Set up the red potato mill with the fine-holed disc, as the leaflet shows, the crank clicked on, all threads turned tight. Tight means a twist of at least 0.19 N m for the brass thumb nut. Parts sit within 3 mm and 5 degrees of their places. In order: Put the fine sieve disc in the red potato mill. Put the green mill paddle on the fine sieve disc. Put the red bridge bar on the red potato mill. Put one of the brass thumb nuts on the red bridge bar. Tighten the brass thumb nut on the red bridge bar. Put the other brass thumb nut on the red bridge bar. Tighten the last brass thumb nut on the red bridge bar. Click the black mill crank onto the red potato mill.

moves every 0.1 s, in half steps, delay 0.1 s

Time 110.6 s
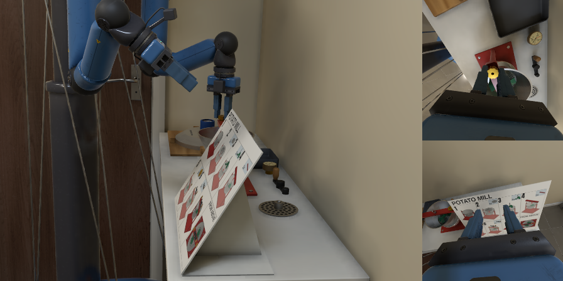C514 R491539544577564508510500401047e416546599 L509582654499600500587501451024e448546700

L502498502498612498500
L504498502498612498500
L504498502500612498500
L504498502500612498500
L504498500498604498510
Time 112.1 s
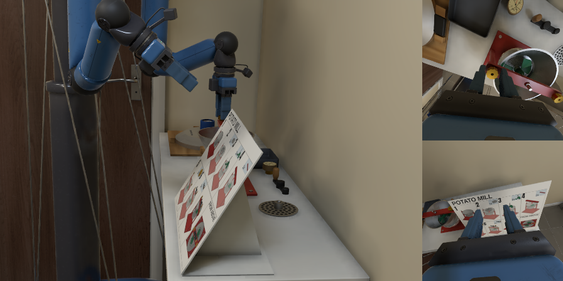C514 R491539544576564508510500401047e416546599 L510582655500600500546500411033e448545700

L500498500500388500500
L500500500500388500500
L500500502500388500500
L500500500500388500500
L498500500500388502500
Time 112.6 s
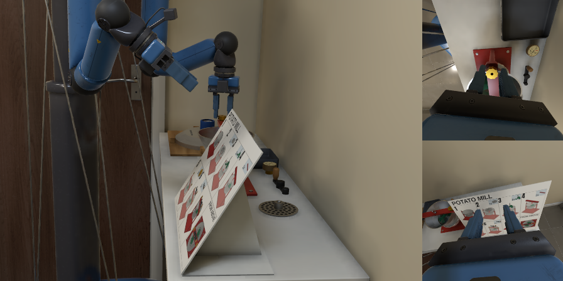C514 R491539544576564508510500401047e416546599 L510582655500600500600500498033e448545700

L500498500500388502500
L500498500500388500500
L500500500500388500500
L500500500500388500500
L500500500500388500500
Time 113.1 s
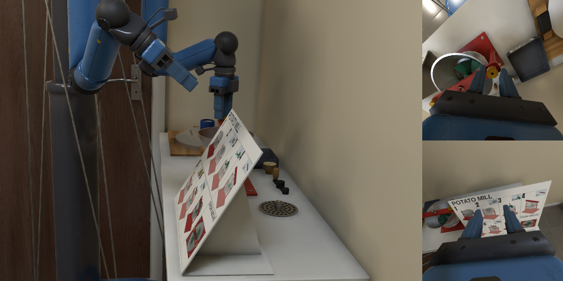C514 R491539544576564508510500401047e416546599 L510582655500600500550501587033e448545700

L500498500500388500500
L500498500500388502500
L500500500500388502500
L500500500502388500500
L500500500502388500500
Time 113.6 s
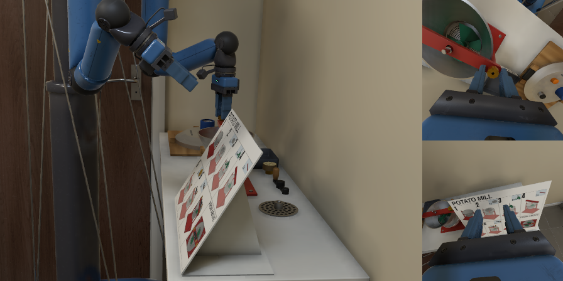C514 R491539544576564508510500401047e416546599 L510582655499600500448500585033e448546700

L500500500500396500485
L500498500500436500500
L498498500500478500500
hold
L500500500
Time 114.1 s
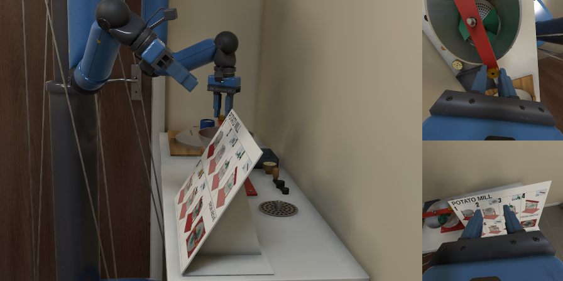C514 R491539544576564508510500401047e416546599 L509582655499600500408499540024e448546700

hold
hold
L502500500500500500491
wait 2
L502500500500546500500
L502500500498592500500
L502500500498608500500
L502500500498608498500
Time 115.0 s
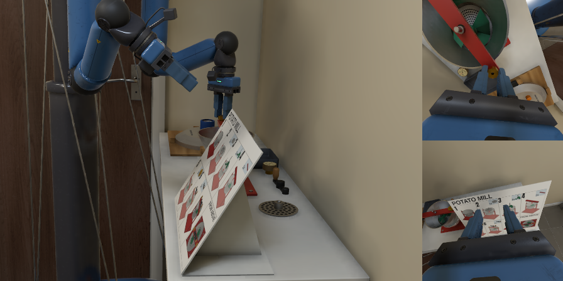C514 R491539544576564508510500401047e416546599 L509582655499600500427499568023e448546700

L502500500498608498500
L500500500500608498500
L500500500500608500500
L500500500500610500500
L500500500498610500500
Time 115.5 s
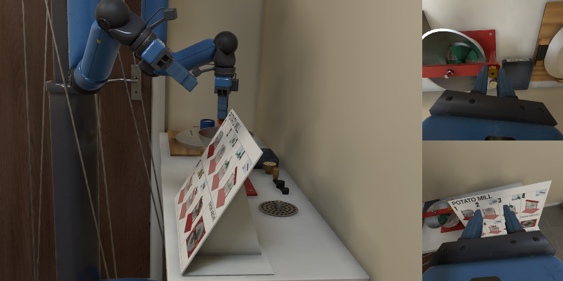C514 R491539544576564508510500401047e416546599 L509582655500600500521500598023e448546700

L502500500498608500500
L502500502500608500500
L502500502500608500500
L502500502500608500500
L502500502500608500500
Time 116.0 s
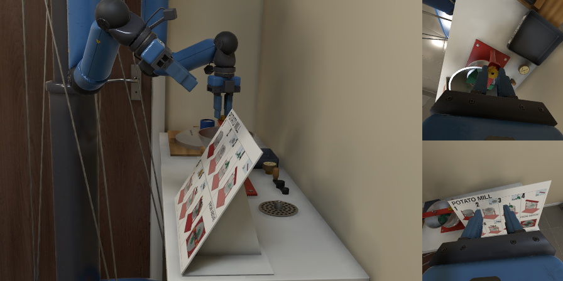C514 R491539544577564508510500401047e416546599 L509582655500600500595500532023e448546700

L502500502500608500500
L502500502498608500500
L502500502498608500500
L502500502500608500500
L502500502500608498500
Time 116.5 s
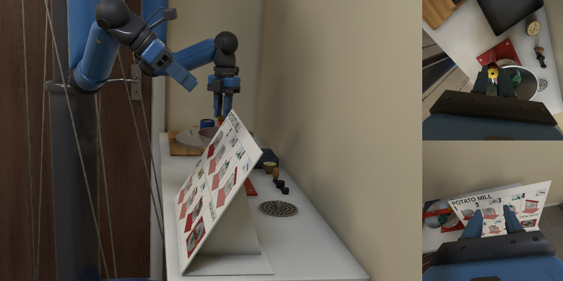C514 R491539544576564508510500401047e416546599 L509582655499600500576500435023e448546700

L502500500500600498500
L502500500500564498500
L502500500500526500500
hold
hold
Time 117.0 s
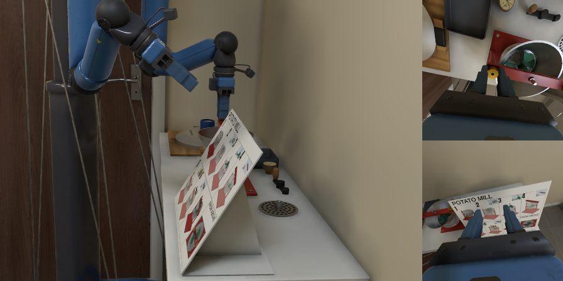C514 R491539544576564508510500401047e416546599 L510582655500600500518500402025e448546700

L500500500500502500510
hold
hold
hold
hold
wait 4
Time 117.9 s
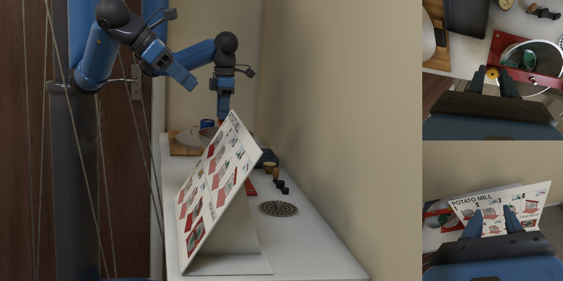C514 R491539544576564508510500401047e416546599 L510582655500600500517500402035e448546700

hold
L502480500494498492500
L508462496486490484508
L518462492482462486500
L528472491480434490512
L534484489478418496500
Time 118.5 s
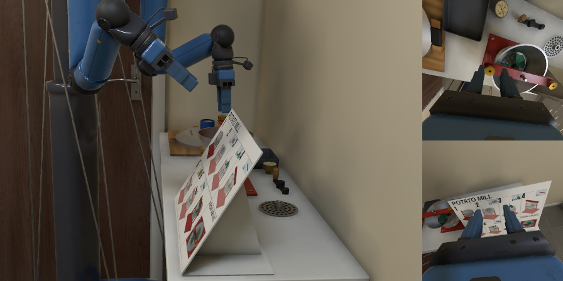C514 R491539544576564508510500401047e416546599 L512576654509599492530490405042e445545701

L538492489476410504500
L540498489476406510500
L538502487476406512500
L536506487474408513500
L536508487472408515500
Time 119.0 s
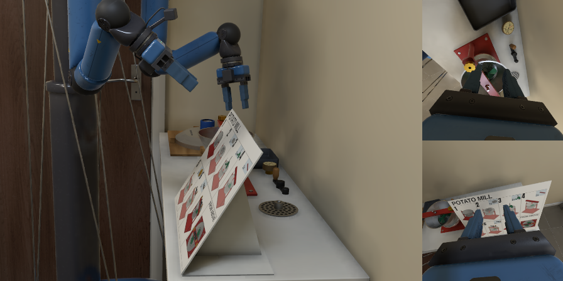C514 R491539544576564508510500401047e416546599 L522574651517597482591478464047e448546699

L536512487472408519500
L536514487472410521500
L534518487472410523500
L534520487471410525500
L534524485471412529500
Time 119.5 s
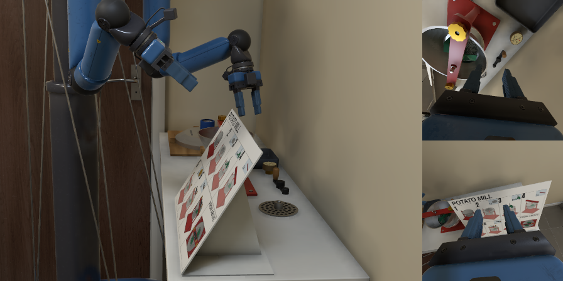C514 R491539544576564508510500401047e416546599 L532578647519594472586498551047e452546697

L532526485471412531500
L530528485471414533500
L530532485471414535500
L530534483471414537500
L528538483471416539500
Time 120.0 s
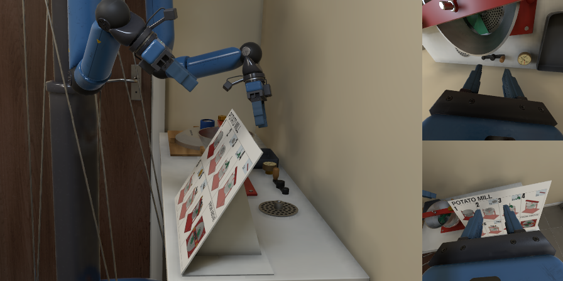C514 R491539544576564508510500401047e416546599 L541585643519591462516535592047e457546694

L526542483473416541500
L524544480475416546500
L524546478475418547500
L522548478475420547500
L522550478477420550500
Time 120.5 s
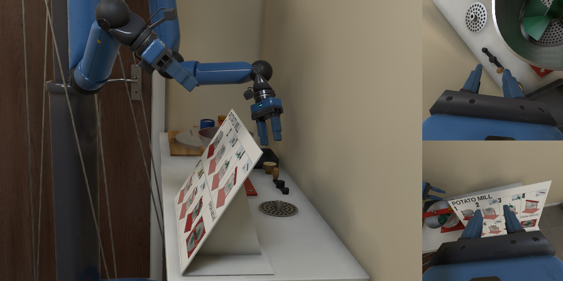C514 R491539544576564508510500401047e416546599 L549598637516587453432544559047e464545692

L522550478479424552500
L520546478483432546500
L516540482487444540500
L510528486489460530500
L506518492494474518500
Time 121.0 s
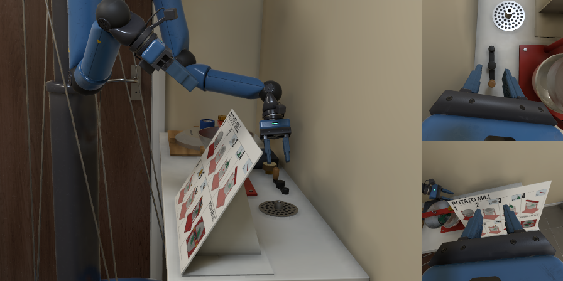C514 R491539544576564508510500401047e416546599 L554611631511584446401509494047e474543688

L502510496498486510500
hold
hold
hold
hold
L504518488
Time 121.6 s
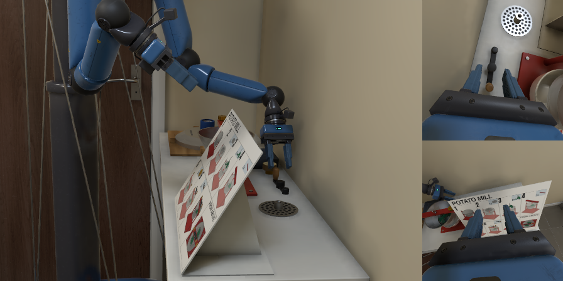C514 R491539544576564508510500401047e416546599 L555614630510583445402500481047e477542687

L506538478
L506542476498500498500
L504536480
L502532486
L502524490
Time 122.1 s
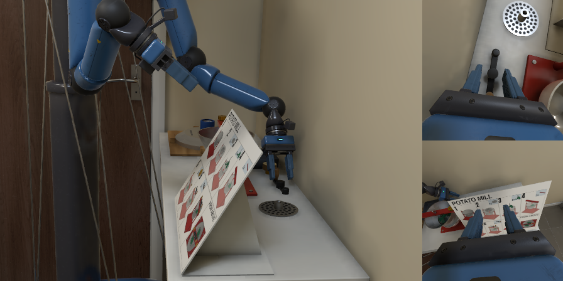C514 R491539544576564508510500401047e416546599 L557622625511583445402500481047e483540684

L500514494
hold
hold
L500498502500500500460
L500500502500500500460
L498500500500500500460
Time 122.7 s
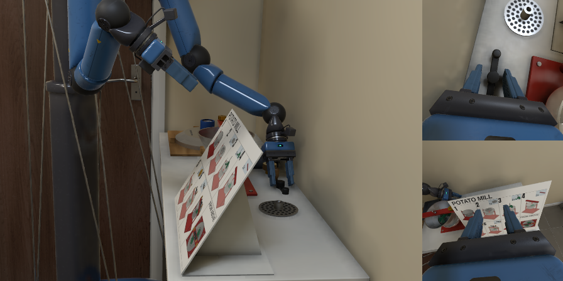C514 R491539544576564508510500401047e416546599 L557625624511582445402500481047e485539683

L500500500500500500460
L500500500
hold
hold
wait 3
L498474502
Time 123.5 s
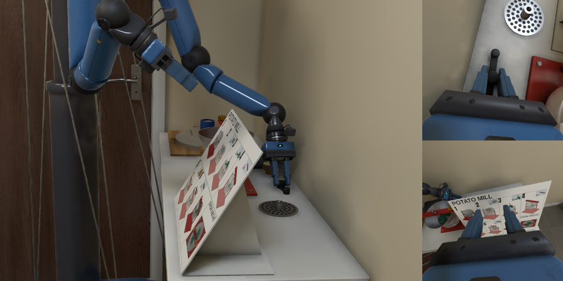C514 R491539544576564508510500401047e416546599 L557626624511583445402500481025e485539683

L496448504
L490424518
L479408532498500498500
L471396541
L467394547498504498500
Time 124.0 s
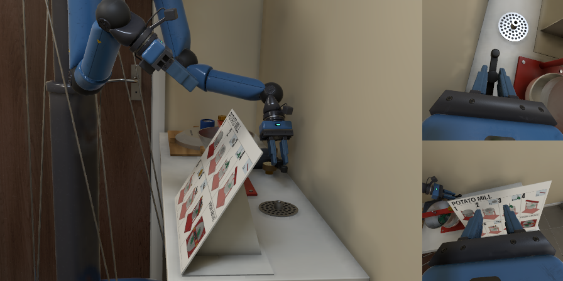C514 R491539544576564508510500401047e416546599 L554607629512582444402501481025e475543688

L457394541500510500500
L447396533500518502500
L427410525500522502500
L406432516500522504500
L400452508500518502500
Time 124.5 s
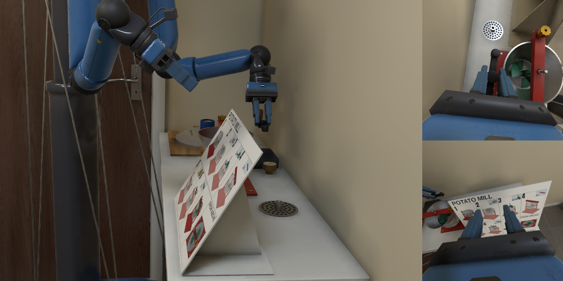C514 R491539544576564508510500401047e416546599 L538580638505582443400501494025e461545693

L408466504500514502500
L430480503500510502500
L454488501500508502500
L476494500
hold
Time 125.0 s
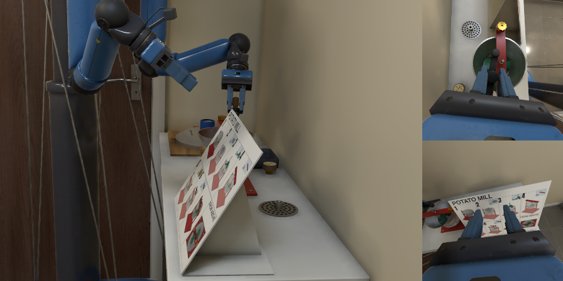C514 R491539544577564508510500401047e416546599 L518573639498583444400500504025e447546698

hold
L500500500
hold
hold
L490500482
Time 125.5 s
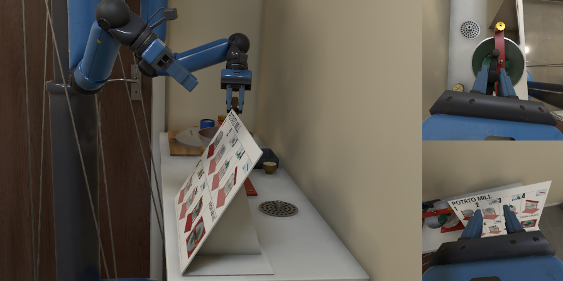C514 R491539544576564508510500401047e416546599 L518573639498582443400500504025e447546698

L481502466
L475504457
L477504458
L483508470
L490512484
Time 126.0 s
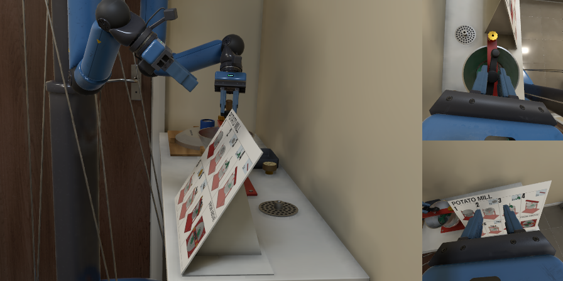C514 R491539544576564508510500401047e416546599 L513574630498583444400500504025e446545699

L496514494
L500514500
L502514500
L500514500
L498508500
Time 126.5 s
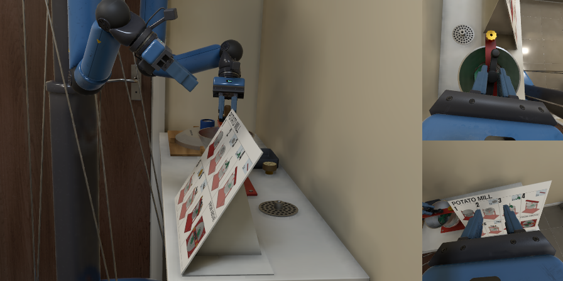C514 R491539544576564508510500401047e416546599 L513578628498582443400500504025e446545700

L500502500
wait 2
L500504500
L500510500
L500516500
L500520500500500500500
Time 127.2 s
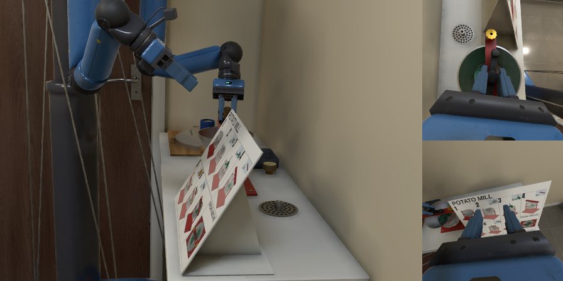C514 R491539544577564508510500401047e416546599 L512579628498582443400500504025e445545700

L500522500
hold
hold
hold
L500510502
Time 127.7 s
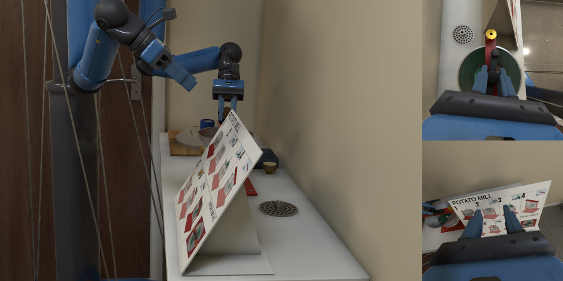C514 R490539544577564508510500401047e416546599 L512580628498582442400501504025e445545700

L500502502502500500522
L500500502
hold
hold
L498498500
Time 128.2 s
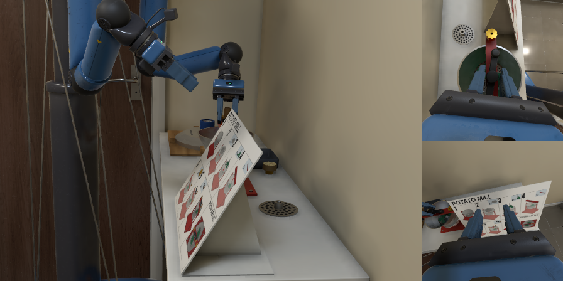C514 R491539544576564508510500401047e416546599 L513580628498582443400501504041e445545701

hold
hold
hold
L500476500
L500452504
